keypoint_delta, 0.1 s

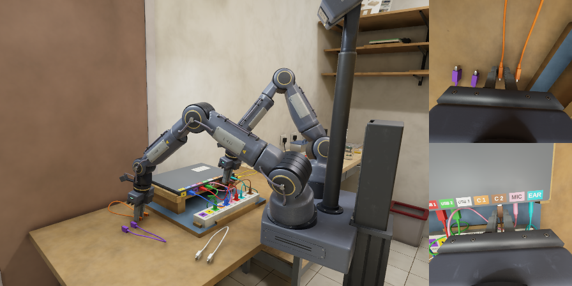R 64 432 1208, -17 97 18, 69 -1 72, 12. L -296 527 1018, -15 99 7, 40 -1 92, 17. Base. Camera 543, 0 21 98, 100 -2 0

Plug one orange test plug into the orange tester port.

R498501502506499511490499494 L500500501493501484507500515 B500500500
